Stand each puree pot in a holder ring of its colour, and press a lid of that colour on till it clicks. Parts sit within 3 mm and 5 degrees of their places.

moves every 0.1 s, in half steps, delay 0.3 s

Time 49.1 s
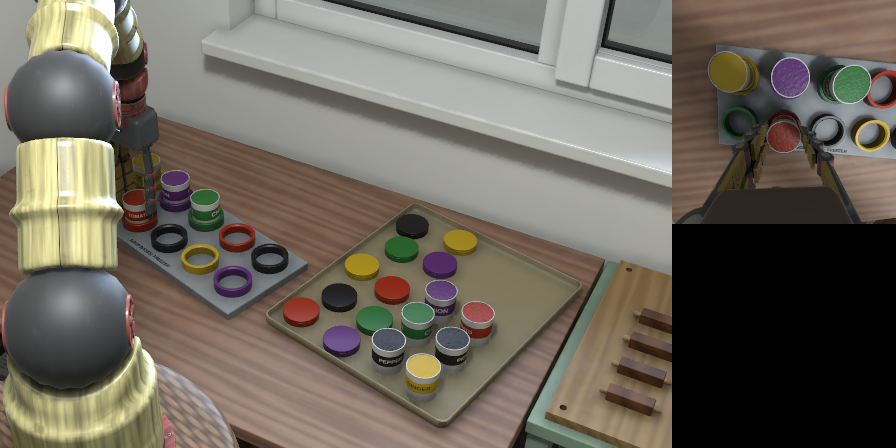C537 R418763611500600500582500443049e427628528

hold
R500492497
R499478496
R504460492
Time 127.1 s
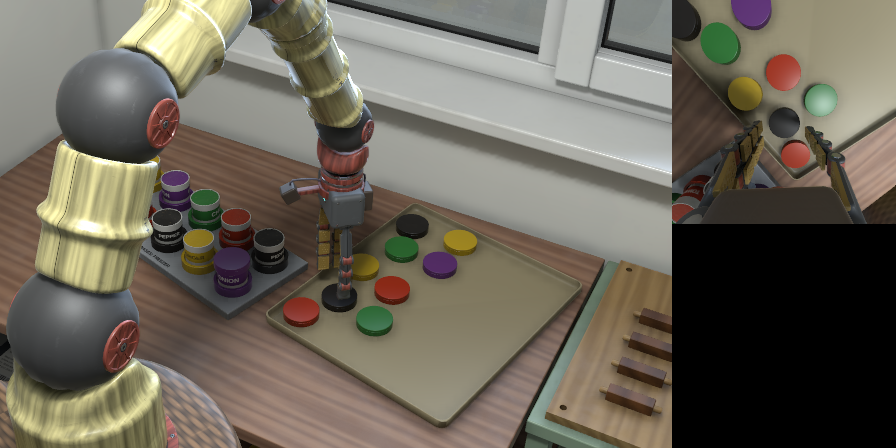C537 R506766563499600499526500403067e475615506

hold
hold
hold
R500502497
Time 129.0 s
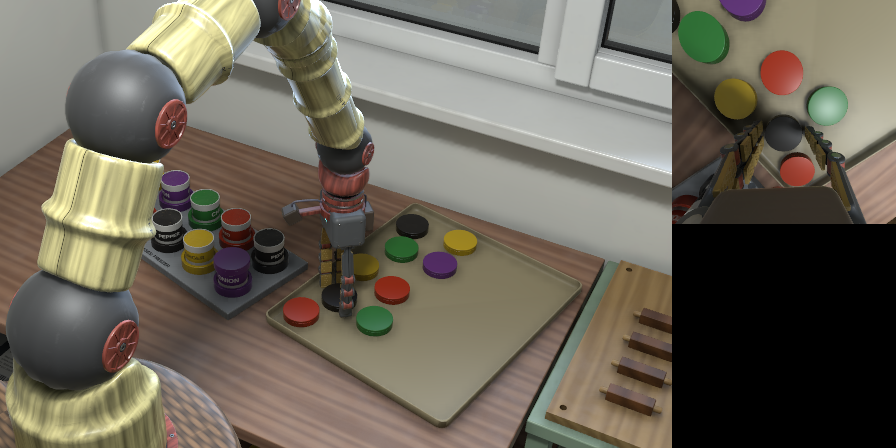C537 R507775563500600500526500403067e477621509

hold
hold
hold
hold
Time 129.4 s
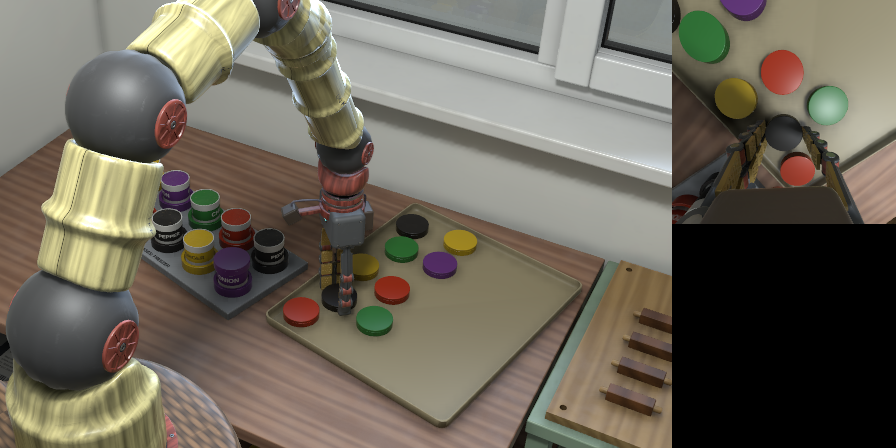C537 R506774564500600500526500403058e477621509

R500488497500500500504
R499474498
R493452503502498499500
R482432509500494500500
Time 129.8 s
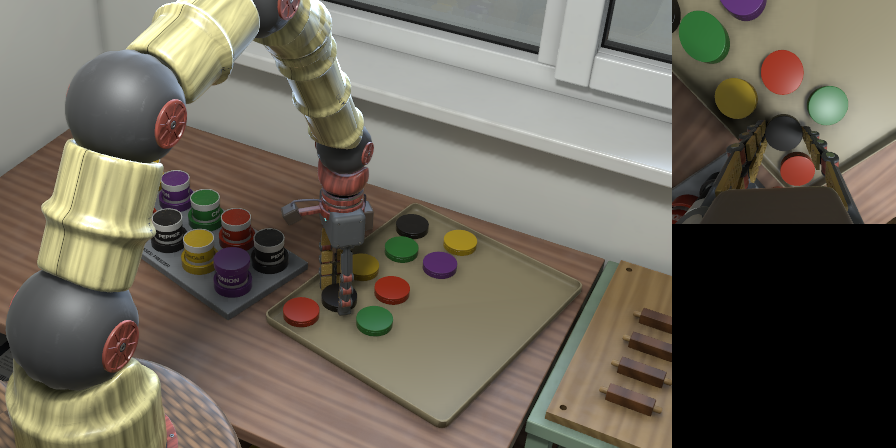C537 R506774564500600500526500403057e477621509

R467424519500486500500
R453430530500476500500
R440446538501468502500
R437460540500466503500
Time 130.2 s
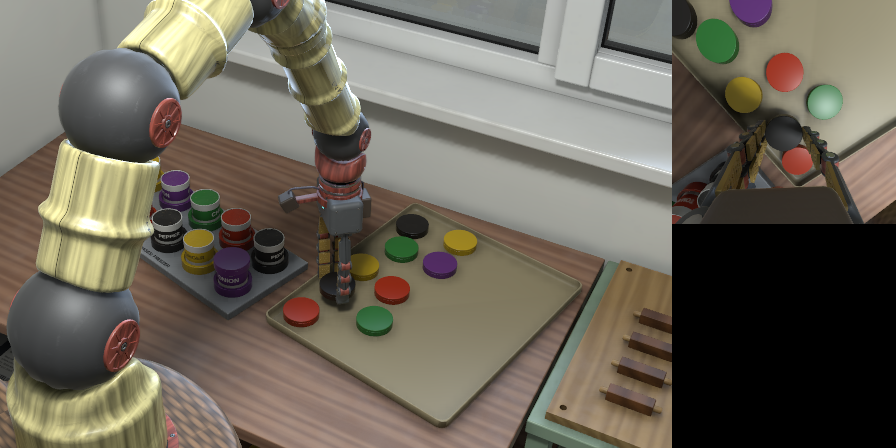C537 R505767564500600500527500404057e474615506

R437472540500466503500
R439478539500466500500
R441484535500466500500
R447488533501470502500
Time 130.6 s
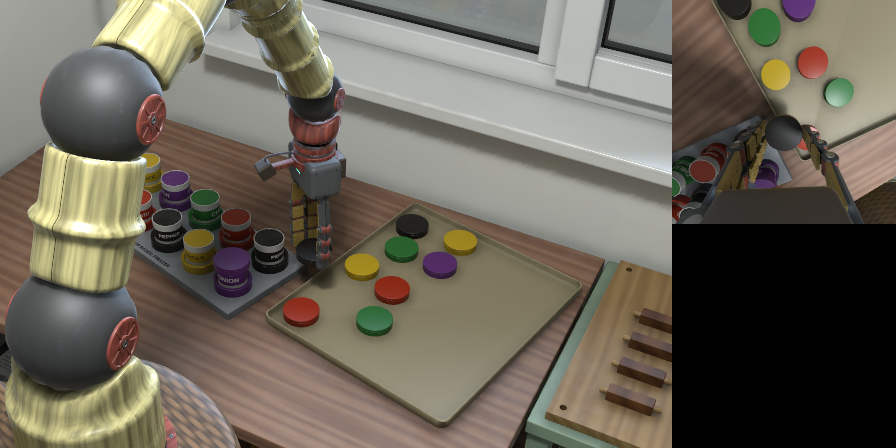C537 R494756572500600500545500411057e467609506

R454496526501476502500
R463504522501484502500
R474510513501490502500
R487512506
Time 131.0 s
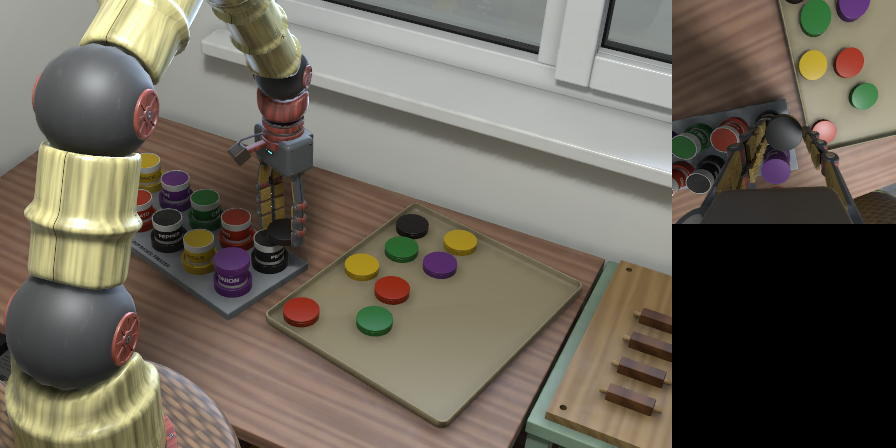C537 R482753580500600500564499424057e460609509

R496510501
R499506498
R500502497
hold
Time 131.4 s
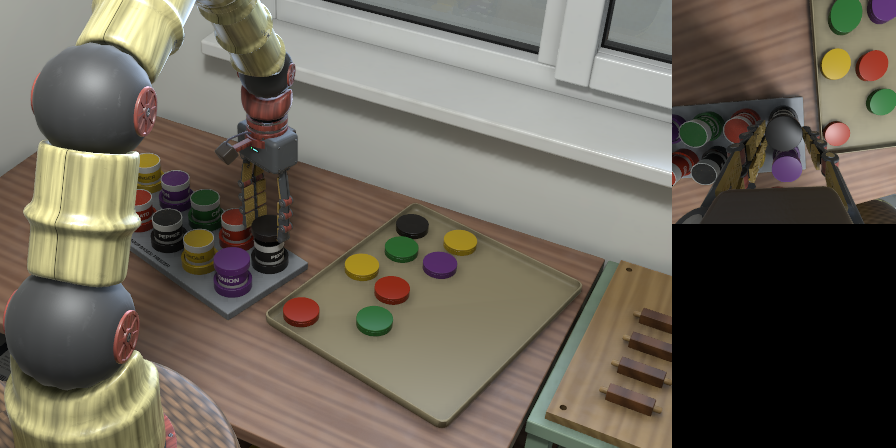C537 R477755583500600500571500429057e458611512

hold
hold
R500500497
R500506497
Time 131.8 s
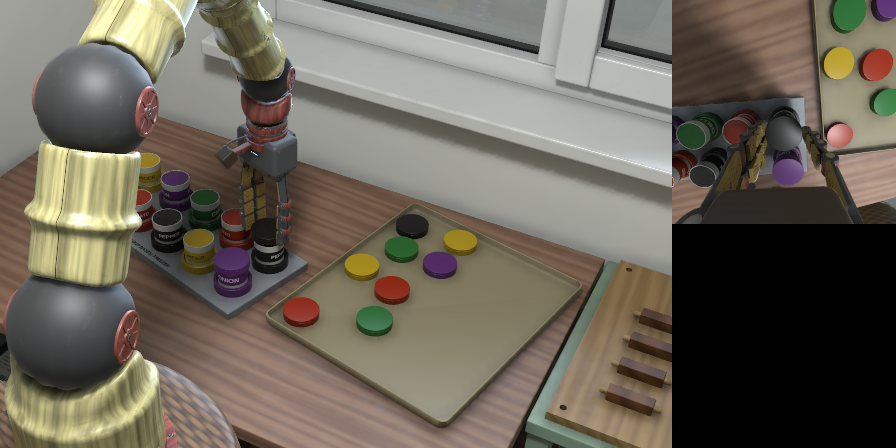C537 R477756584499600500571500429057e458612512

R499508496
R500506497
R499504498
R500504497
hold
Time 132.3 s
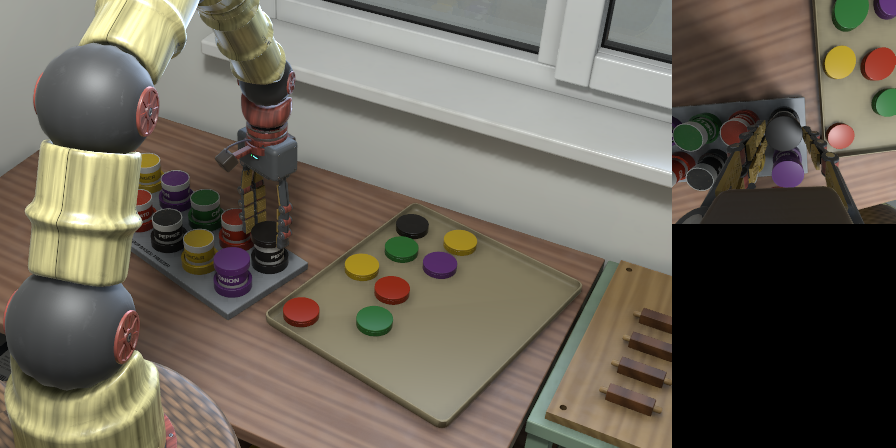C537 R477758584499600500571500429057e458613513

hold
hold
R499502496
R499510496
